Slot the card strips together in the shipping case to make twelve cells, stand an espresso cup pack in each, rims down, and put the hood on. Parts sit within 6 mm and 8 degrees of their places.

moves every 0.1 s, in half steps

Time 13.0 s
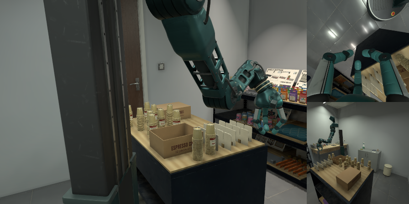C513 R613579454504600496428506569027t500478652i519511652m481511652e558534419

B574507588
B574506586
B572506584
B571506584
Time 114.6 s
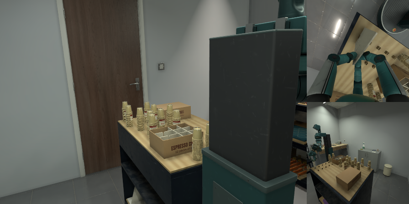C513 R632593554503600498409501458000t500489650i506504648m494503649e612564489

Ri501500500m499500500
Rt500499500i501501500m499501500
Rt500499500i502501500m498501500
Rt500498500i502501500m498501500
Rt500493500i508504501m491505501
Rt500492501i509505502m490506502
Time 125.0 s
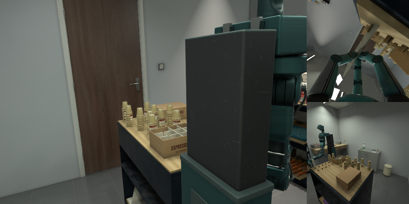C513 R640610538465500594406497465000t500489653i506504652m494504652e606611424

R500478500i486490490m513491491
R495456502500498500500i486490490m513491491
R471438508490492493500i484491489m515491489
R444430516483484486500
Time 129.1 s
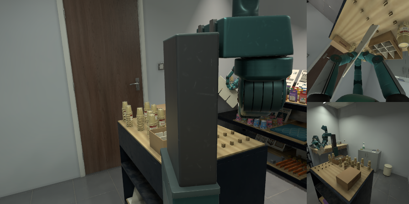C513 R606550543465579551423507437000t500489653i506504652m494504652e599560466

R494496496 B451501473
B444502469
B438502463
B433503461
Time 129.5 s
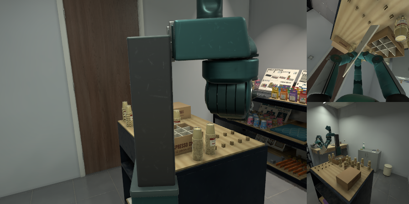C513 R597550536470579554417508444000t500489653i506504652m494504652e583560461

B430503461
R497498499 B429503460
B429503461
B432503461
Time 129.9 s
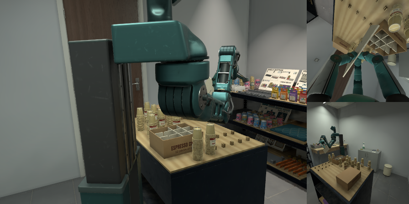C513 R584549529477579557411508454000t500489653i506504652m494504652e562560456

B436502464
B441502468
B447502471
B456501474
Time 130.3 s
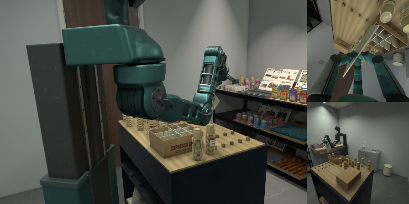C513 R573549524483579559407508463000t500489653i506504652m494504652e544560454

B465501481
R504502500 B476501486
R504502500 B486501492
hold
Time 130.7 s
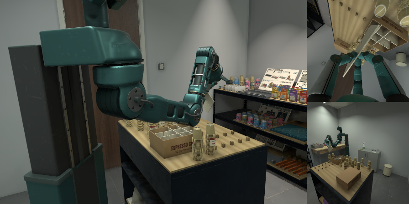C513 R568549523486579560406508467000t500489653i506504652m494504652e535560453

hold
hold
hold
hold
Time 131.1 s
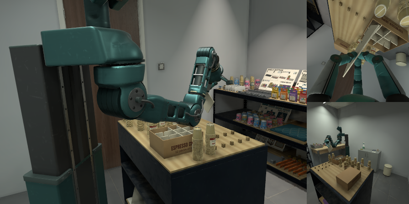C513 R568550523485579560406508467000t500489653i506504652m494504652e535560454

hold
R481510502495500498500 B500500500
R461522506487498495500
R435536511477498493500
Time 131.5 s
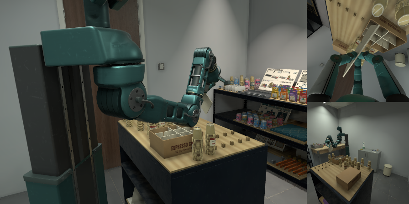C513 R564552523487581557406508466000t500489653i506504652m494504652e532561455

R417544515471498489500
R404550516468498488500
R402552515468498486500
R402552515466498487500
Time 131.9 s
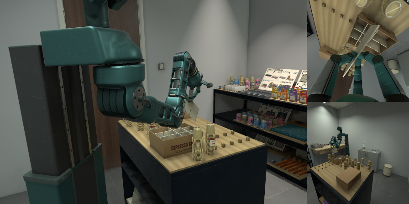C513 R546562526493592538407508464000t500489653i506504652m494504652e517564463

R402554515466496487500
R404552516467496489500
R409552516469498490500
R421544513474498490500
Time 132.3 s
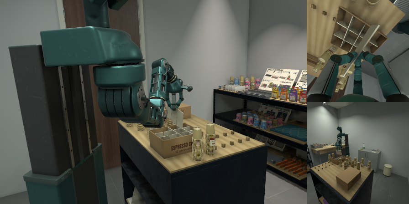C513 R526573529501599515409507460000t500489653i506504652m494504652e500565468

R434536509478498490500
R457528506484498494500
R477522503
R492514501498500501500
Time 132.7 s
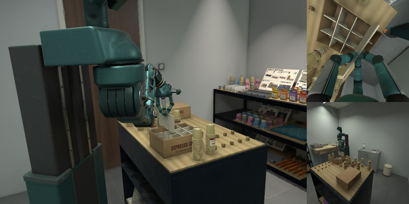C513 R516580530505600503409506458000t500489653i506504652m494504652e492565470

hold
R500500500500500500500
hold
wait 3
R500506500497500497500
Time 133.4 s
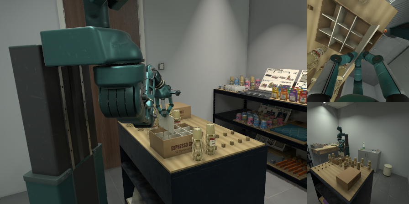C513 R516581530505600503409506458000t500489653i506504652m494504652e491565470

R498514501494500496500
R497518503494500496500
R497518503496500495500
R498516501
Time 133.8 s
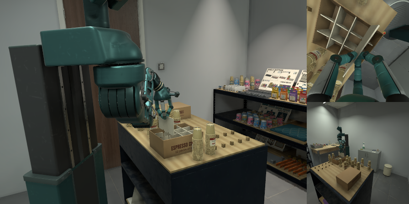C513 R516584530509600498410507458000t500489653i506504652m494504652e490565470

R498514501i484490489m513492491
R499512503
R497510503
R497510503m515491490
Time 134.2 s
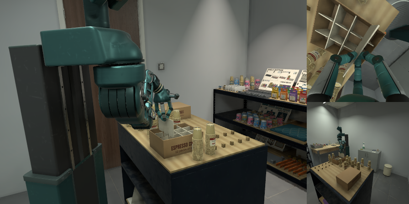C513 R515587531509600499410507458000t500489653i506504652m494504652e490567469

R498512501
R501516497
R502522495503500501500
R504530494505500502500
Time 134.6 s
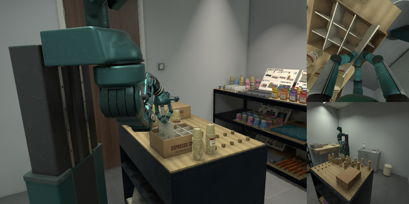C513 R516591530508600500410507458000t500489653i506504652m494504652e490569468

R504540494508500503500
R502548495
R501550497503500501500
R500550500
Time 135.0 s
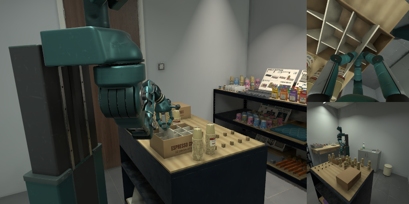C513 R516600530507600503409508458000t500489653i506504652m494504652e490576464

R500548500
R499538498
R500522500
R500516500
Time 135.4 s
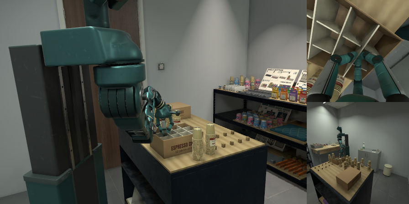C513 R516607530507600503409508458000t500489653i506504652m494504652e490579461

R500512500
R500508500
hold
hold
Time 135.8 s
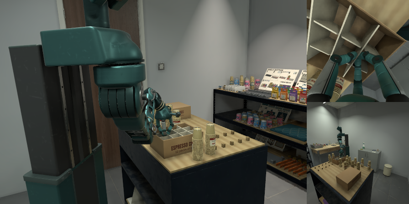C513 R516609530507600503409508458000t500489653i506504652m494504652e490580461

hold
Rt500512494i487492491m512493492
Rt500505498i495497497m505497497
Rt500499500i501500500m499500500
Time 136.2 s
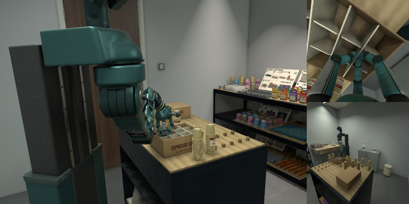C513 R516609530507600503409508458001t500489653i507504652m493504652e490580461

Rt500499500
Rt500499500i501501500m499501500
Rt500498500i502501500m498501500
Rt500497499i503502499m497502499
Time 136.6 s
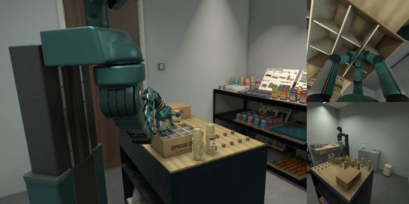C513 R516609530507600503409508458005t500486654i508505652m492505652e490580461

Rt500497499i504502500m496502500
Rt500499499i504502500
Rm497502501
Rt500501500i503502501m497502501
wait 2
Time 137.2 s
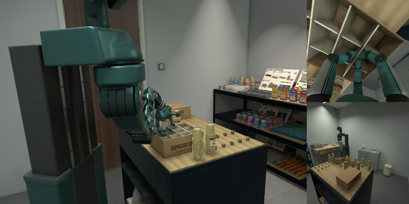C513 R516608530507600503409508458010t500485653i511506652m489506651e490580461

R499496498t500499500i505503501m496502501
R499490498t500495500i509505501m492505501
R500486500t500496500i509505501
R501484502i506503501m497502501
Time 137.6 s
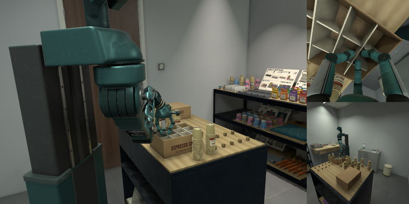C513 R516607530507600503410508458024t500481653i518511653m482510652e490579461

R500486500i501500500
R500488500i498499500m501499500
hold
Ri498499500
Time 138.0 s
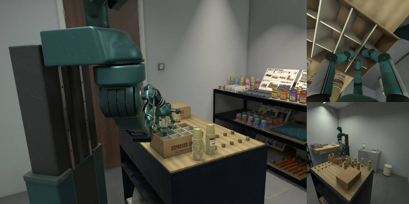C513 R516605530507600503409508458022t500481653i517510653m483510653e490578462

hold
hold
R512488497t500494500i504503500m496503500
R525476493t500489500i509505500m491505500
R554468489499500503500t500484500i514508500m486508500
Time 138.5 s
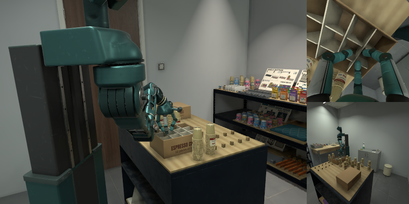C513 R519602529507600503410507458035t500473653i522513653m478513653e491578463

R576466484t500485500i514508500m486508500
R592464481497500503500
R595466478497500503500
R596464475500500504500
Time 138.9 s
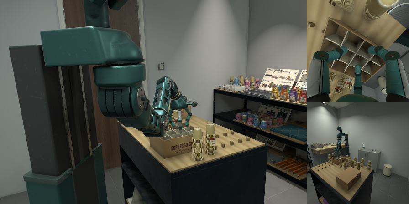C513 R538594525504600501409504458061t500461653i534519653m466520653e502573463

R595464473500500504500
R595464473
R595466471499500503500
R591466469499500503500
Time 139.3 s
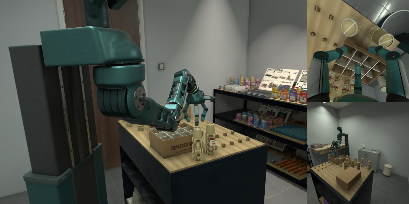C513 R558587519501600501409501458062t500461653i534520653m466520653e515567462

R585466469499502503500
R572474475
R555482480501500502500
R534498487
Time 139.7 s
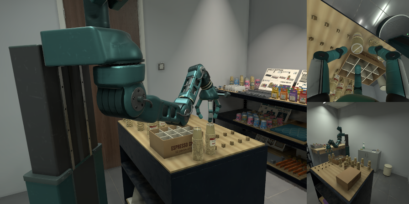C513 R571582514500600500409500458062t500461653i534520653m466520653e525561460

R516508493500500500500
R504510498
hold
hold
hold
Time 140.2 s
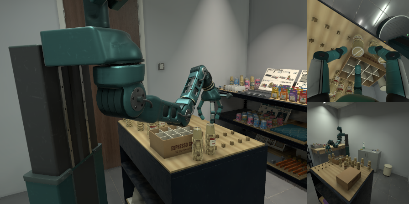C513 R572584513500600500409500458062t500461653i534520653m466520653e526561459

hold
R500518500t500501500i499499500m501499500
R500536500t500505499i494496499m506497499
R500548500t500503500i498499500m502499500
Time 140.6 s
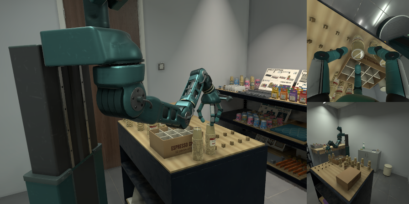C513 R572589513500600500409500458056t500463652i531518652m468518652e526564458

R500548500t500503499i496498499m504498499
R500542500t500508498i491495497m509495497
R500532500t500501500i500500501m501500500
R500516500i502501501m498501501
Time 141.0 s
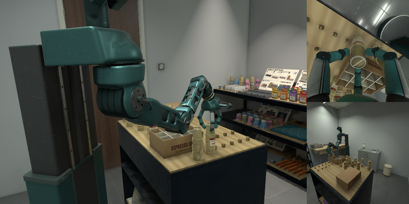C513 R573597513500600500409500458047t500468651i527516652m473516651e525568457

hold
hold
R500500500t500502500i497498500m502499500
Rt500504500i496498500m504498500
Rt500504500i496498500
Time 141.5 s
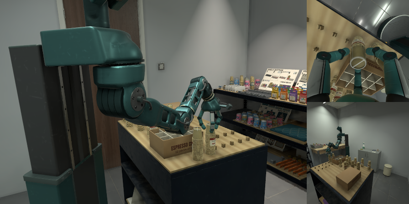C513 R573597514500600500409500458047t500468652i527516652m472516652e525568456

Rt500504500i496498500m504498500
Rt500504500i496498500m504498500
Rt500504500i496498500m504498500
Rt500504500i499500500m499500500
Rt500502500i496498499m503498499
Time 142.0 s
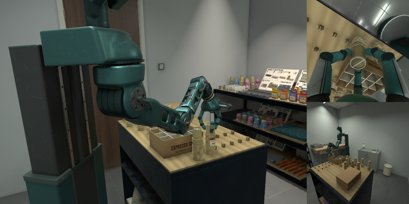C513 R572597513500600500409500458041t500473653i525514653m474515653e525568456

Rt500506498i489494496m510494496
Rt500510496i484491493m516491494
Rt500508496i488493494m512493495
Ri488494495
hold
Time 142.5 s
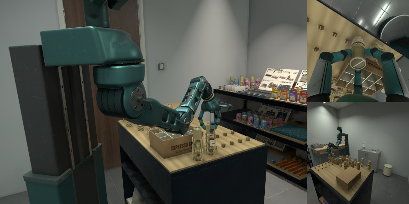C513 R573597514500600500409500458038t500473652i523513652m476514652e525568456

Rm512493495
Rt500509497i486492494m514492494
R500496500t500511496i484491493m516491493
R500478500
R500456500
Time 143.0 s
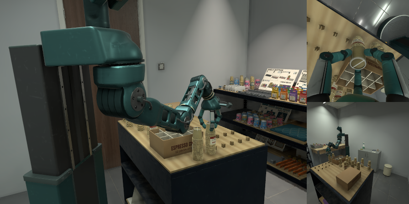C513 R573594514500600500409500458037t500474651i523513652m476514652e525568457

R500428500
R496408500
R485398505
R468402512500498500500
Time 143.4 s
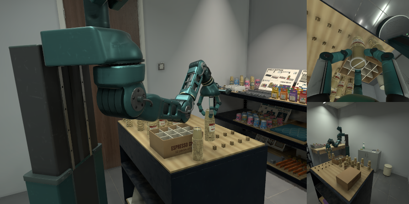C513 R571575514500600500409500458037t500474651i523513652m476514652e526558461

R443424525498492501500
R421452535498484501500
R408478539500480500500
R406492539500482500500
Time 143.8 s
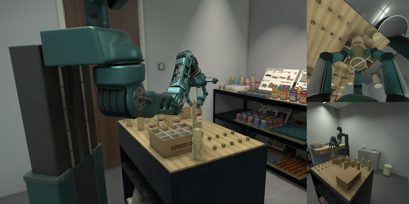C513 R554566521500600500414500449037t500474651i523513652m476514652e520552467

R421504533500486500500
R441508524500490500500
R464516514500494500500
R485518506
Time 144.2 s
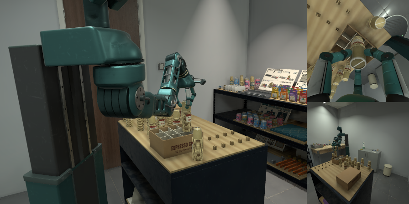C513 R543569526500600500418500443037t500474651i523513652m476514652e512554469

R496514502
R500504500501500502500
R500500500
hold
hold
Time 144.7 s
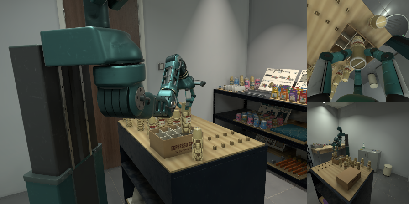C513 R543570526500600500418500443037t500474651i523513652m476514652e512555469

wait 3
R499504498
R497506499
R497508499
R497508499
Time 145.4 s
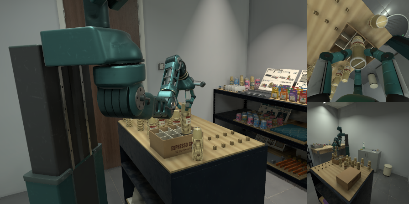C513 R543571526500600500418500443037t500474651i523513652m476514652e511556469

R499508498
R499508498
R501508497
R501510497
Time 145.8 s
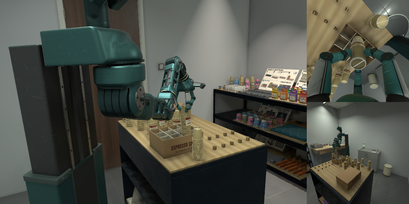C513 R543573526500600500418500443037t500474651i523513652m476514652e511558468

R501510497
R500508500
hold
hold
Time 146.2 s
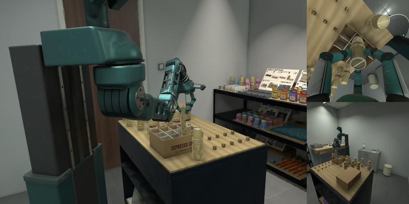C513 R543575526500600500418500443037t500474651i523513652m476514652e511559468

hold
R502520499i483492492m517491492
R504544498499500503500i483492492
R504566498i483492492
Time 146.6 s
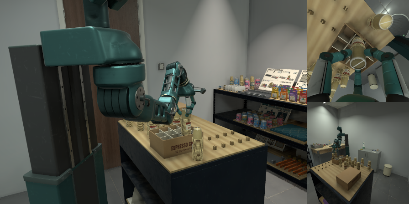C513 R543581526499600500418499443037t500474651i523513652m476514652e511561467

R503572501i484492493
R500566500i484492493
R500552500i484492493
R500536500i484492493
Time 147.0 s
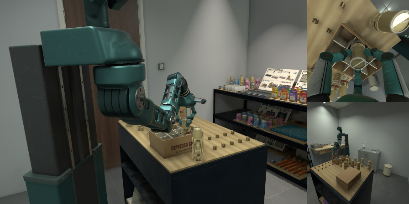C513 R544592526498600500418498443037t500474651i523513652m476514652e510569463

R500526500i484492493
R499514498i484492493
Ri484492493
R500500500i484492493
Ri484492493
Ri483492493
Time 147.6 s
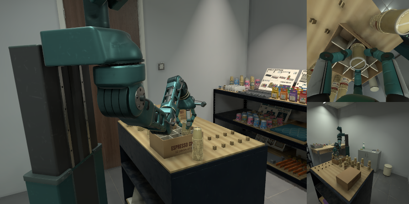C513 R544596526498600500418499443038t500473652i524514652m475514652e510571462

Ri483492493
Rt500508497i487494495m512493495
Rt500503499i496498498m504498498
Rt500499500i501500500m499500500
Rt500499500
Rt500498500i501501500m499501500
Rt500498500i502501500m498501500
Rt500496500i503502500m497502500
Rt500497500
Ri503502500
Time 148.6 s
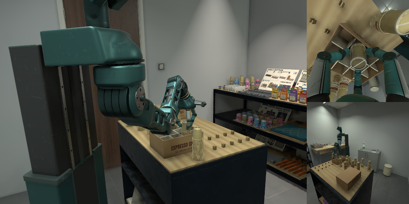C513 R544596526498600500418499443048t500468652i528516652m472516652e510571462

Rt500498500
Rm499501500
Rt500498501
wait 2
R500480500t500495500i505503500m495503500
R500462500
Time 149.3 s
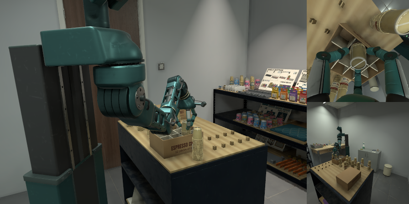C513 R544596526498600500418498443052t500466653i529517652m470517652e510570463

R500446500m496502500
R499446498
R500452500
R500468500
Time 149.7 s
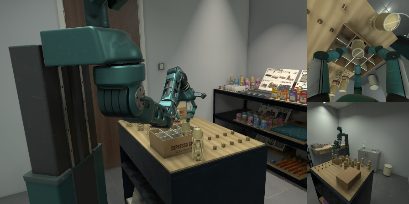C513 R544584526499600500418499443062t500461652i534520652m466520652e511564465

R500484500
hold
hold
hold
R500498500
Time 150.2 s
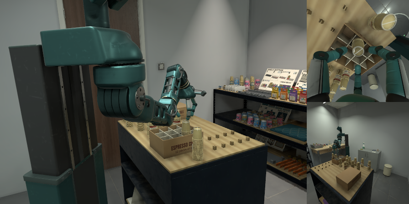C513 R544582526498600500418499443062t500461652i534520652m466520652e511563466

R500490500e500490500
R499480498e500480500
R499468498e500468500
R499460498e500460500
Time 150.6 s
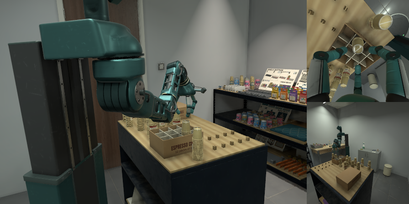C513 R544577526498600500418499443062t500461652i534520652m466520652e511559466

R500450500e501452502
R500446500e502448504
R500448500e501450502
R500450500e501452502
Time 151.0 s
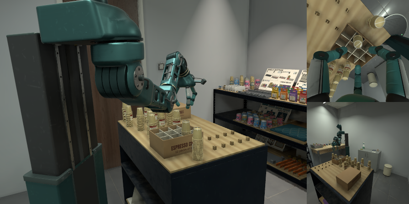C513 R544566526498600500418499443062t500461652i534520652m466520652e511549466

R500458500e500456500
R500458500e500456500
R499456498e500456500
R499454498e500456500
